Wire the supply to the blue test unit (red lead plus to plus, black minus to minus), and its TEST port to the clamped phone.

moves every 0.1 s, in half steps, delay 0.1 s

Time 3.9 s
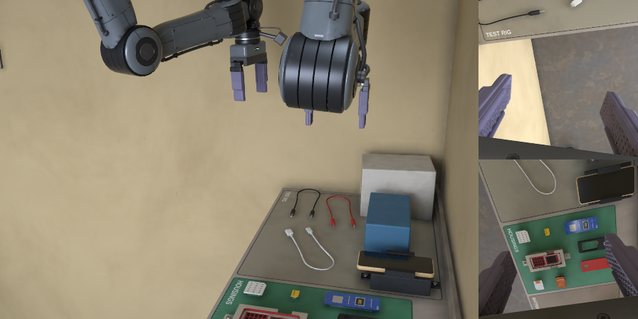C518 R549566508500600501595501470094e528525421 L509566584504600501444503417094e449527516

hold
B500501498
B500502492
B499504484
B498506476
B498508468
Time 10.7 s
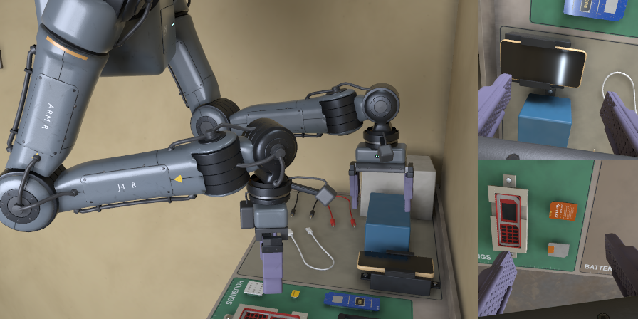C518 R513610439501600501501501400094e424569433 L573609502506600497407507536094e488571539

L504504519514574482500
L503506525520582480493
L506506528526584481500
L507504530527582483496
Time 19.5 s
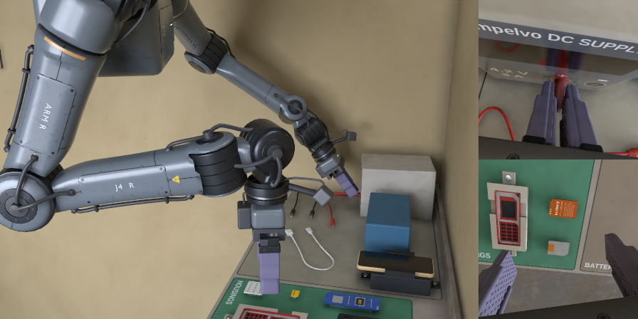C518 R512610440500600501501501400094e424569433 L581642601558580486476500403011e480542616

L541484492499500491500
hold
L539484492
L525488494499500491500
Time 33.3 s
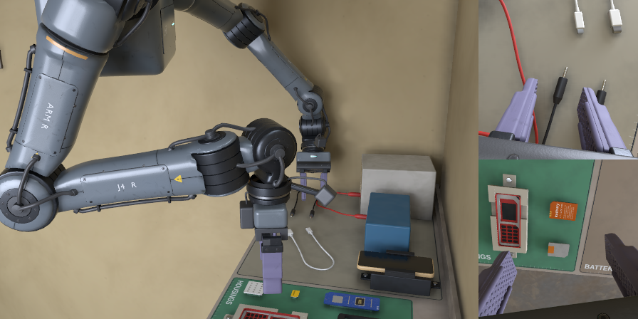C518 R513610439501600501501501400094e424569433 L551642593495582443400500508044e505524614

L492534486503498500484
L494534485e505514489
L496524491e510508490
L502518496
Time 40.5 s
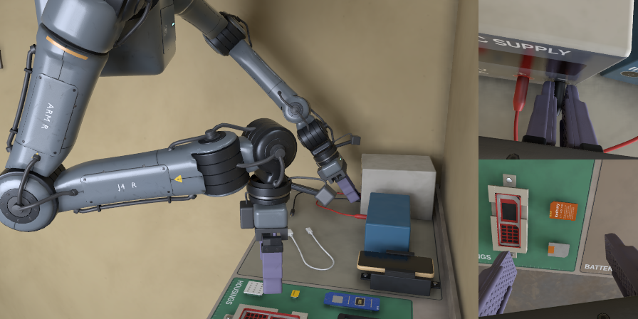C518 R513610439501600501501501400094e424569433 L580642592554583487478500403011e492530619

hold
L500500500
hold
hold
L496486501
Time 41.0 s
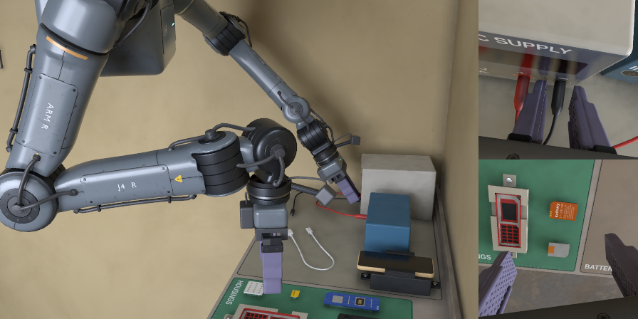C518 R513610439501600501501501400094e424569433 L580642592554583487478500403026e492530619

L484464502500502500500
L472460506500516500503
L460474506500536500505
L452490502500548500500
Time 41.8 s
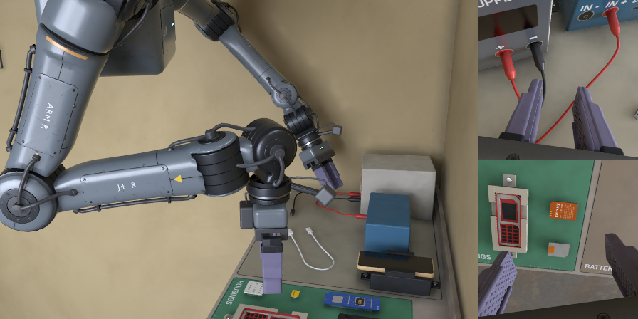C518 R513610439501600501501501400094e424569433 L565635593542583463434500425034e485520626

L448504503500554500505
L449502505500554500500
L450504506500554500500
L449504507500554500500
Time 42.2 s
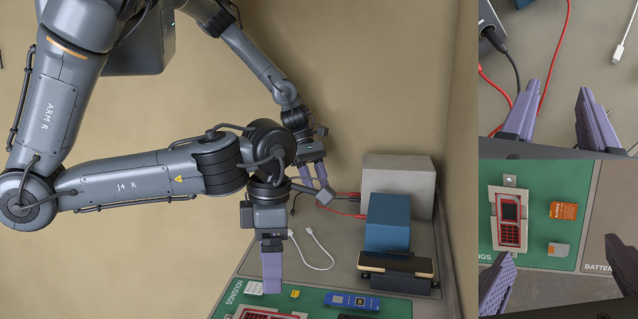C518 R513610439501600501501501400094e424569433 L553635595523583450409500458039e486518626

L449504507500556500505
L450506506501554502500
L452510505501550502500e538494485
L461520501500538500500e540500484
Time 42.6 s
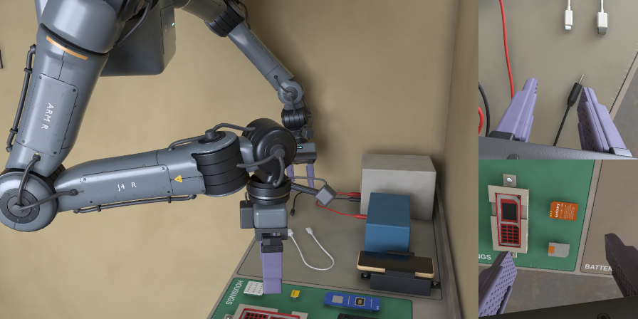C518 R513610439501600501501501400094e424569433 L542637596501583445400500498044e492518624

L478532496500522500500e530512481
L490528493500510500500e518512484
Le508508494
L500502500
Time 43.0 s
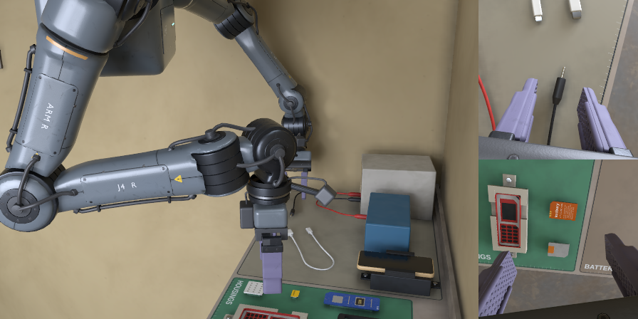C518 R513610439501600501501501400094e424569433 L537642595493583445401500514044e498519621

hold
L500500500501500502484
L498510497
L496528491501496502482
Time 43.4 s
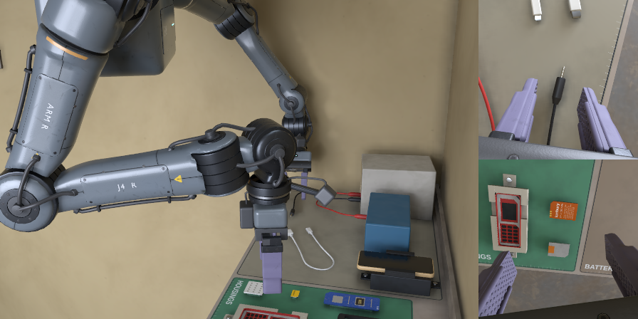C518 R513610439501600501501501400094e424569433 L538642595492583445401500514044e498519620

L493534487
L495528489
L499520496
L500518497
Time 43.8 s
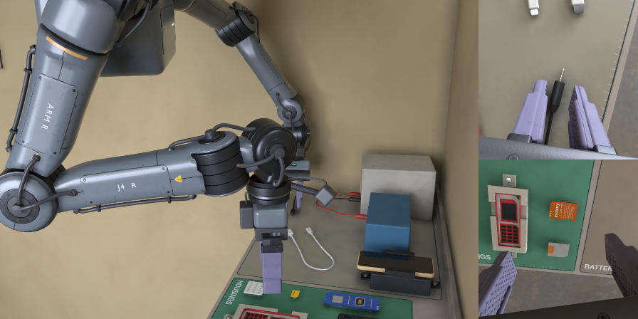C518 R513610439501600501501501400094e424569433 L536649593493583445401499512026e499524618

L500514497
hold
L500502500500500500474
hold
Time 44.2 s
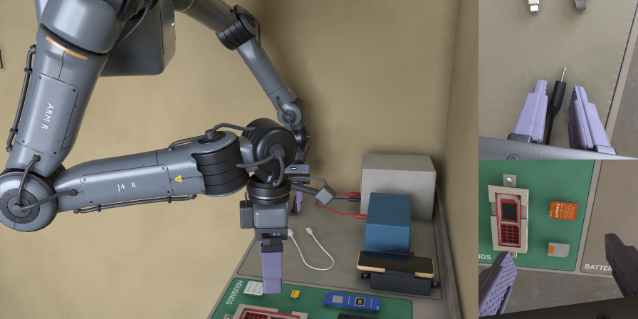C518 R513610439501600501501501400094e424569433 L536651593493583445401499512026e500526617

hold
hold
hold
hold
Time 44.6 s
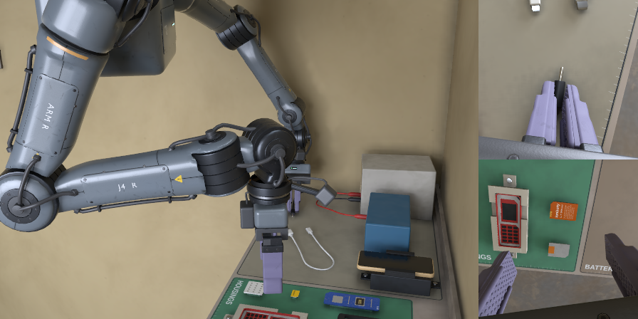C518 R513610439501600501501501400094e424569433 L537651593493583445401499512011e500526617

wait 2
L500478497501490502500
L505458494501478502500
L522462489502464499500
L535476480499452498500
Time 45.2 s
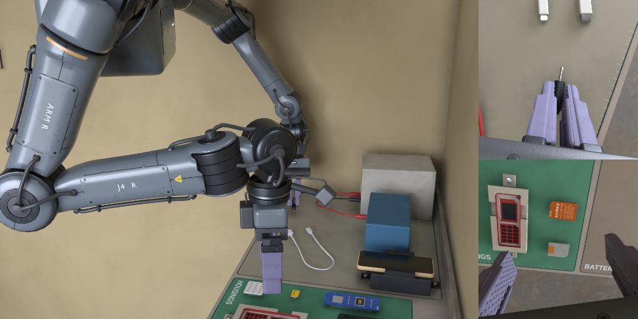C518 R513610440501600501501501400094e424569433 L538645592499584446400499500011e496522620

L540486474499446498500
L541488475500444500500
L542488477500444500500
L542490477500444497500
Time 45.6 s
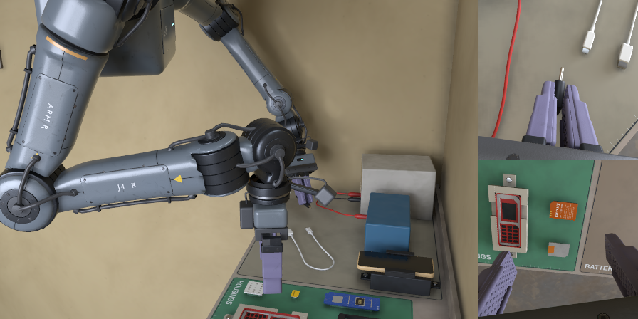C518 R513610439501600501501501400094e424569433 L547642587521584450408499460011e488520625

L542490477500446497500
L541490478500446500500
L541488478500444500500
L538490477502444499500
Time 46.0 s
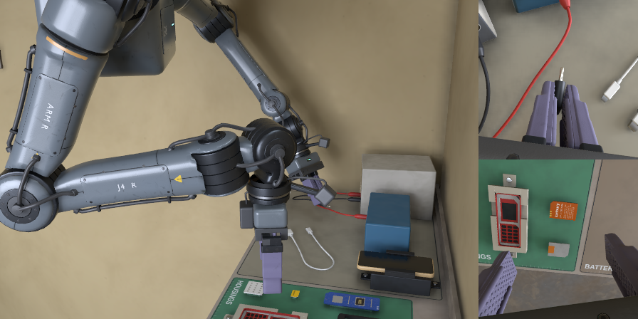C518 R513610439501600501501501400094e424569433 L556640582540584463433500426011e484521626

L538492477502446499500
L542496480500448500500
L548512480500464500500
L552528483502482499500e540534466
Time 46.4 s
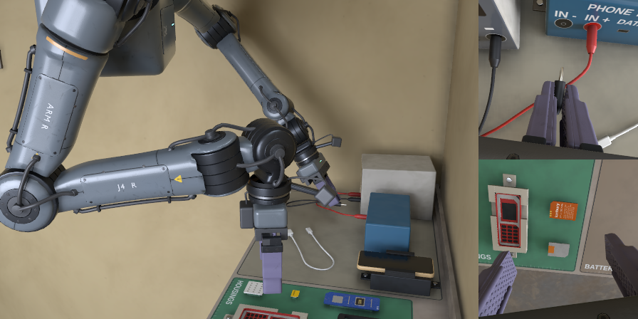C518 R513610439501600501501501400094e424569433 L565639577551584482467500406011e486525624

L548522485e538522470
L539508489
L521500495
hold
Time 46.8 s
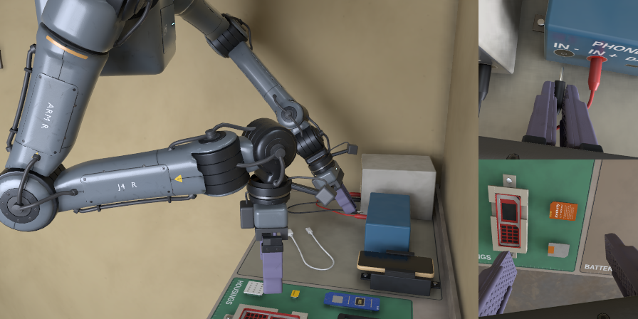C518 R513610439501600501501501400094e424568433 L574642574553584485472501404011e493531617

L500500500
hold
hold
L510498497497498500500
L519496496
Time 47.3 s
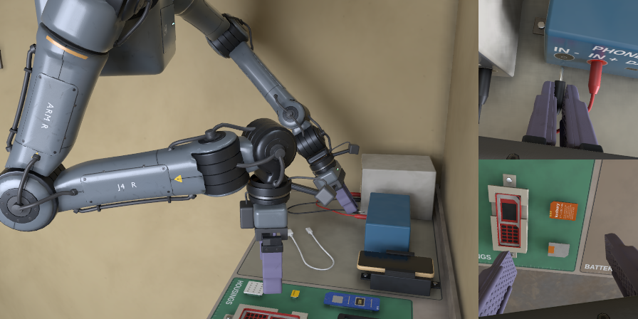C518 R513610439501600501501501400094e424568433 L575642574553584485472501404011e494531617

L523496494498498501500
L521498495
L521498495499500498500
L525494494499500496500
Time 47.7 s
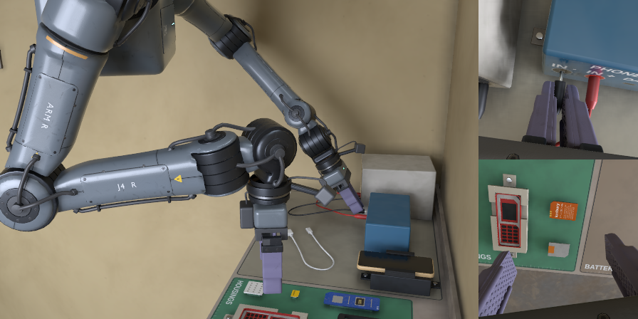C518 R513610439501600501501501400094e424568433 L579642573552584484473499404011e496532615

L530492493500500493500
L533490491499500491500
L540486491497498490500
L546484489497498490500
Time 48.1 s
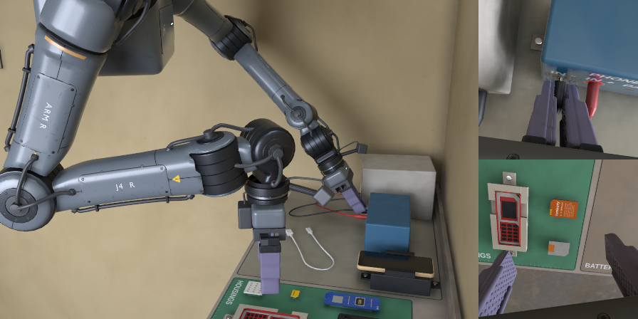C518 R512610440500600501501501400094e424568433 L580642572553583484472500404011e497532615

L542484490
hold
hold
L537486490
L525490494498500494500
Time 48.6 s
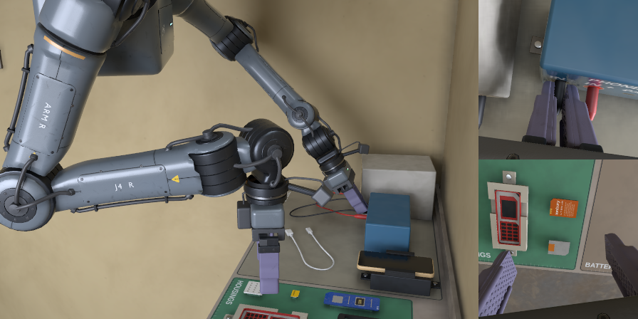C518 R512610440500600501501501400094e424568433 L581642572553583485473500404011e498533614

L510494497499500498500
L503496500499498498500
L496498501500498500500
L494500502500500500500
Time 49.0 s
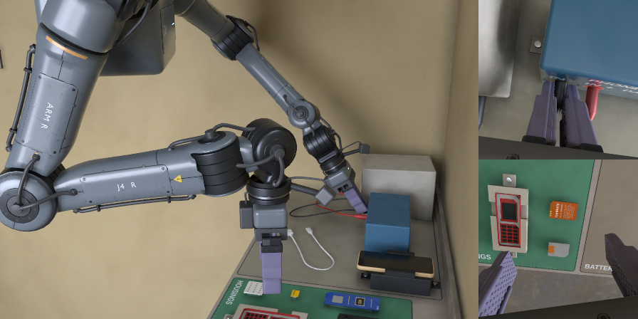C518 R513610439501600501501501400094e424568433 L581642572553584485473500404011e498532614

hold
hold
L498500501
hold
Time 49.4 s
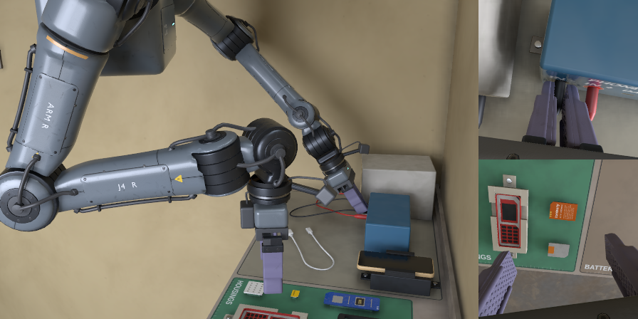C518 R513610439501600501501501400094e424568433 L581642572553583485473499404011e497532614

hold
hold
L500500500
hold
hold
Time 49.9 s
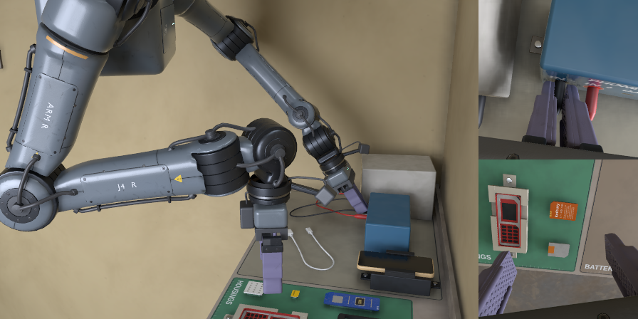C518 R513610439501600501501501400094e424568433 L581642572553583485473499404011e497532614

hold
L498500501500500500515
hold
hold
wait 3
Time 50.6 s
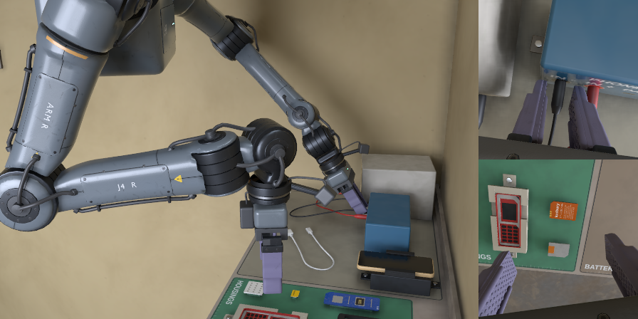C518 R513610439501600501501501400094e424568433 L581642572553583485473500404026e497532614

hold
L496486501
L485464503500498500500
L478460504500484500503
L473474497500466500504
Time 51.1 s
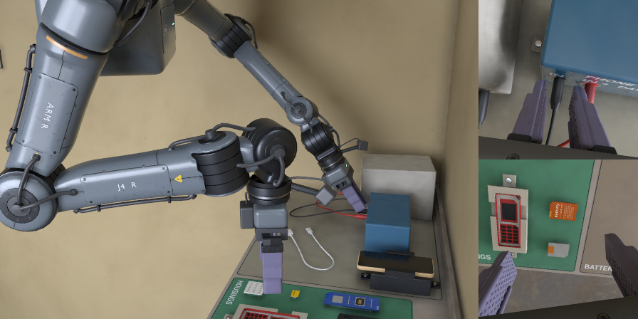C518 R513610439501600501501501400094e424568433 L579638572553583485473499404026e496530617

L470490489500454500500
L470498489500448500500
L469502491500446500500
L469502491500446500504
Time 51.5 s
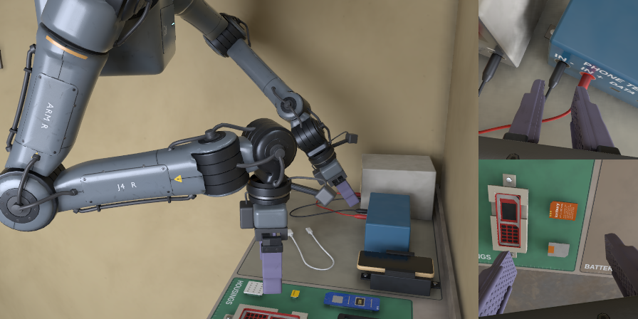C518 R513610439501600501501501400094e424568433 L573634571555584502505499400030e492531618

L467504489501448502500
L466504490501448502500
L467502489500446500500
L466502487500446500504
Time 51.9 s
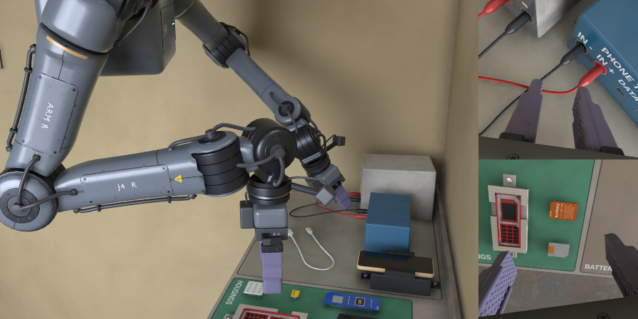C518 R513610439501600501501501400094e424568433 L566635569549584524545500411034e492539613

L466504487501446502500
L463504487501446502500
L462502488500446500500
L463502490500446500504
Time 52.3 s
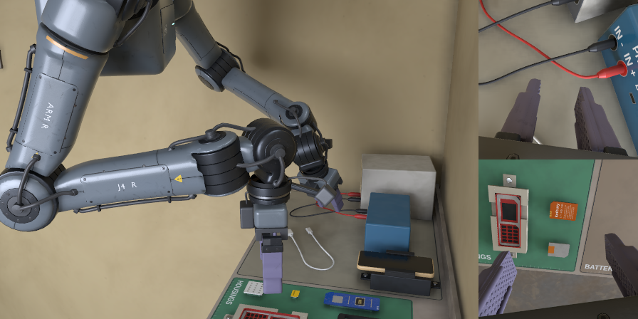C518 R513610439501600501501501400094e424568433 L558635566535584542577500436038e486554602

L465502489503446500500
L463502487503448500500
L463506487500448500500
L465510489500450500500
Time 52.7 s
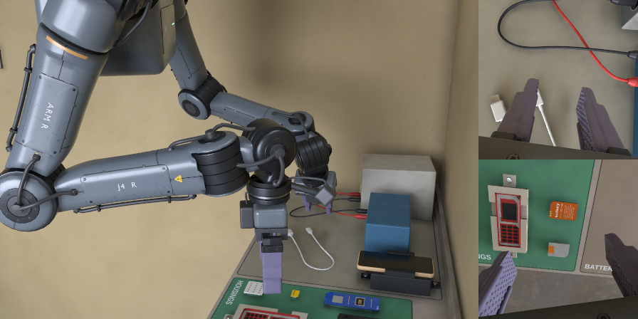C518 R513610439501600501501501400094e424568433 L550636564515584552596500472042e476567587

L474518494502464499500
L487530502502480499500
L496526508500492500500
hold
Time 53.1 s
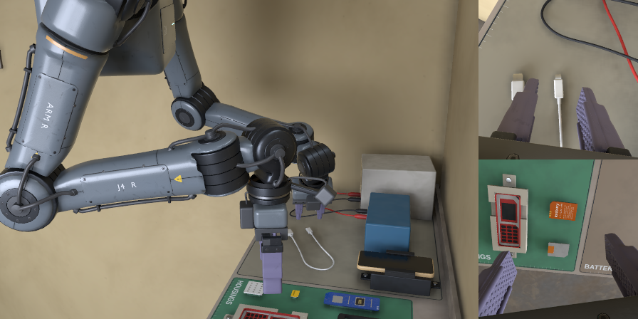C518 R513610439501600501501501400094e424568433 L544641563500584555600500500042e474571579

L500502500500500500500
hold
L500500500500500500487
L502510503500498500500
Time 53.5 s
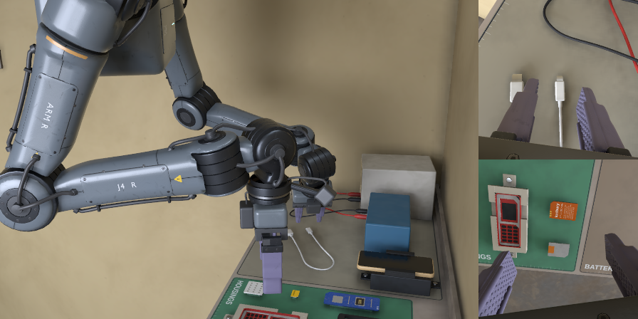C518 R513610439501600501501501400094e424568433 L544642563499584555600500501042e474571580

L509526509500496500486
L510532510
L507528510
L500524507
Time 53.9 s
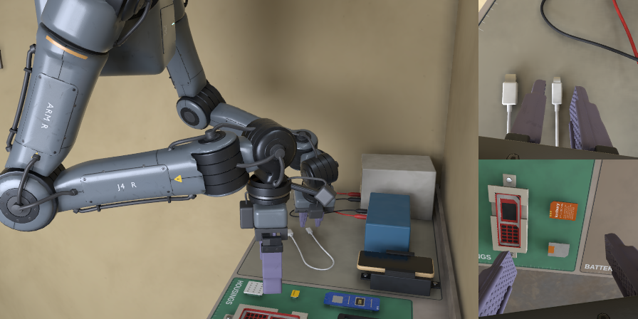C518 R513610439501600501501501400094e424568433 L545646565498584555600500503028e477570580

L499518506
L500512503
hold
hold
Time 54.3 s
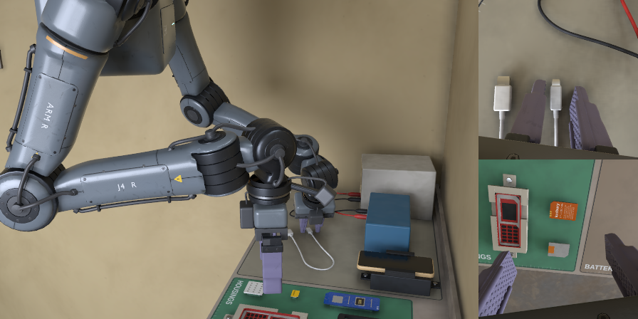C518 R513610439501600501501501400094e424568433 L545651566498584555600500503028e479569580

L500500500500500500472
hold
hold
hold
hold
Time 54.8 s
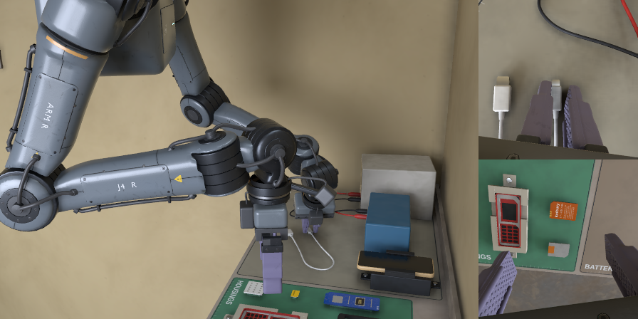C518 R513610439501600501501501400094e424568433 L545651566498584555600500503012e479569580

hold
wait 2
L500478497500510500500
L503456490500522500500
L504464475500536500500
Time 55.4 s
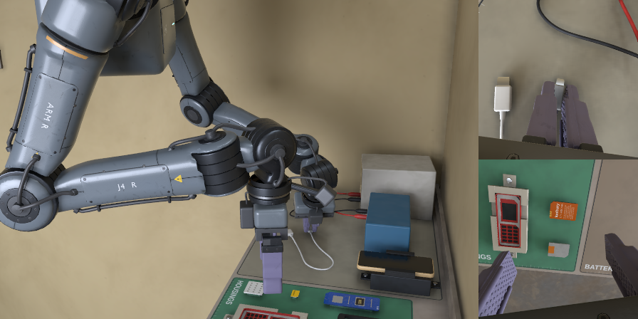C518 R513610439501600501501501400094e424568433 L545649565500584555600500500011e478569581

L507480458502548499500
L507488448502554499500
L506490446500556500500
L505492445498556501500
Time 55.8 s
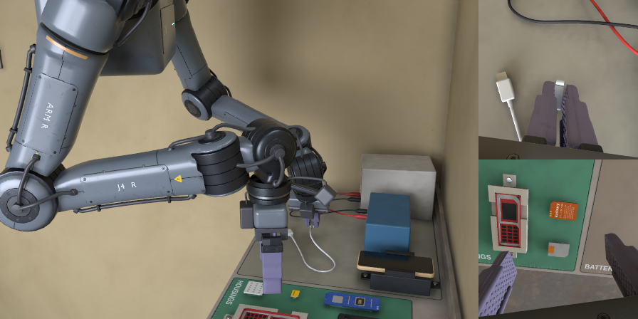C518 R513610439501600501501501400094e424568433 L546643557519583552594500466011e480565588

L505492445500556503500
L503492443500556503500
L503492443498556501500
L502492442500556500500
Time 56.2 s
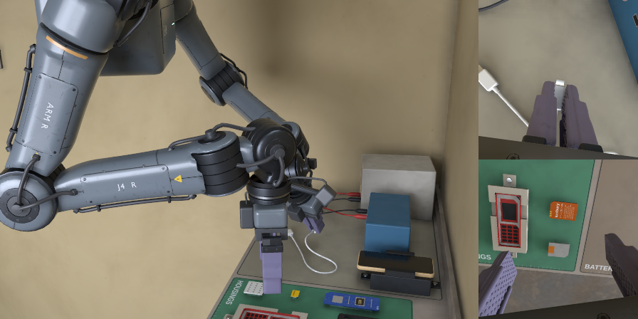C518 R513610439501600501501501400094e424568433 L547641545539583540571500430011e492557594

L501492443500556500500
L499492441498556501500
L498494442500556503500
L498494442501556502500
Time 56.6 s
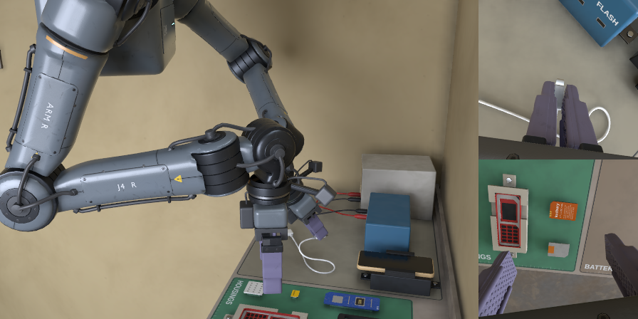C518 R513610439501600501501501400094e424568433 L548639532552583519535500406011e511543594

L497492441500556500500
L498492442500556500500e559442465
L501498447501554502500e532466477
L517514455500538503500e505500489
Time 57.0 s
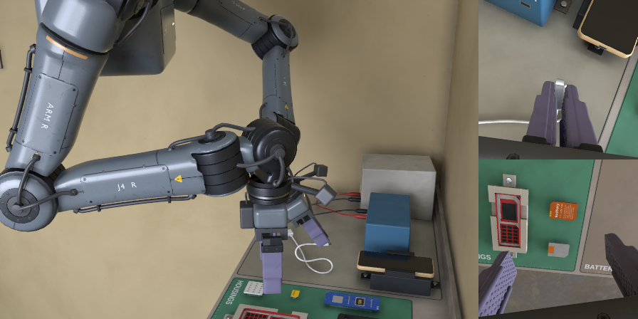C518 R513610439501600501501501400094e424569433 L547637519555583497493501400011e525530586

L537528469498520501500e488526494
L545522480e486528498
L539508489e493514497
L522500496e498504497
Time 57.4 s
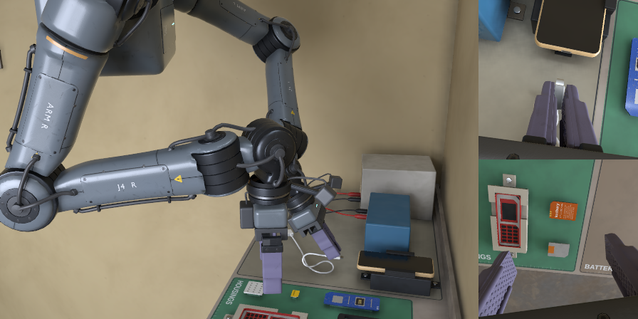C518 R513610439501600501501501400094e424569433 L554641511553584486474501404011e525533584

hold
hold
L500502500
hold
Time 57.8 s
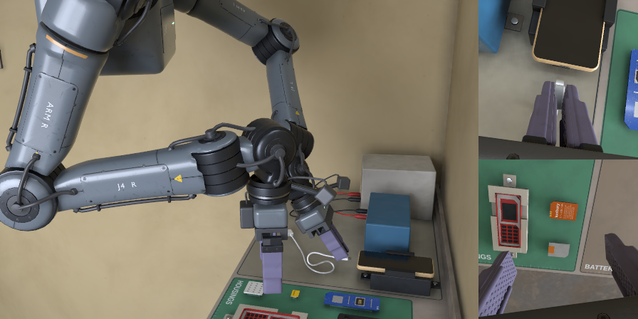C518 R513610439501600501501501400094e424568433 L556641511553584486474500403011e524533584

L502500499
L509498496
L519498492497502500500
L523498491
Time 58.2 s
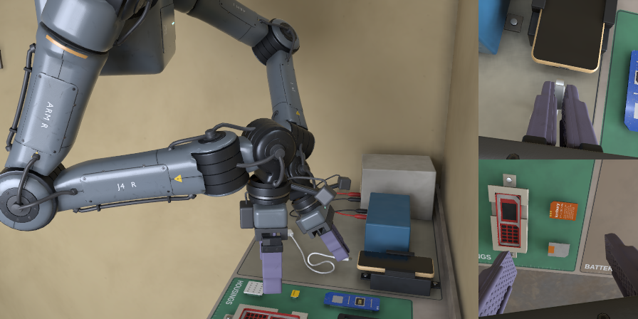C518 R513610439501600501501501400094e424568433 L557641510553584486474500403011e525533584

L523498494
L523496494500500497500
L531494492500500493500
L537490490499500491500
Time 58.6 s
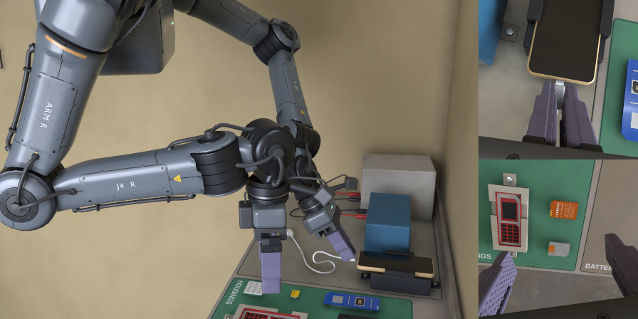C518 R512610440501600501501501400094e424568433 L560641509552584485473500404011e525533583

L543488488496500491500
L543488488496498491500
hold
L537488490
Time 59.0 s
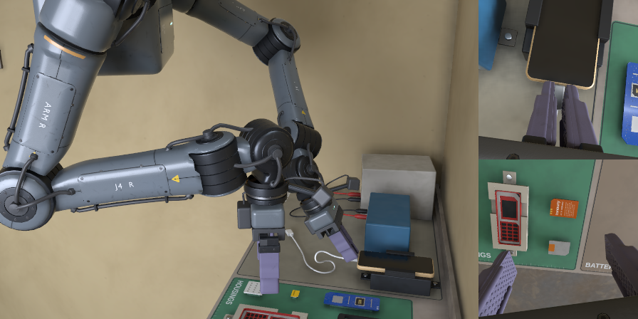C518 R512610440500600501501501400094e424568433 L561641509553583485472500404011e526533582

L536488491
L525492494498498494500
L512496496498498497500
L504498499499498498500
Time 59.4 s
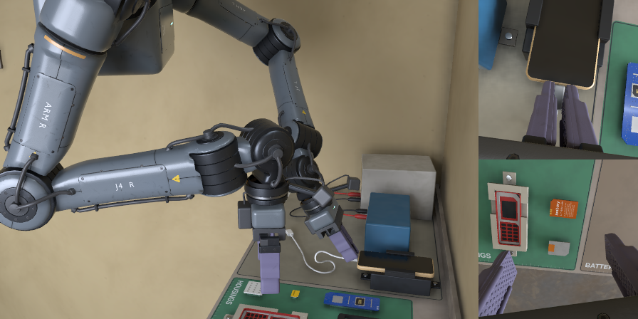C518 R512610440501600501501501400094e424568433 L561641509553584485472500404011e526533582

L497500500500500500500
L496500501
hold
hold
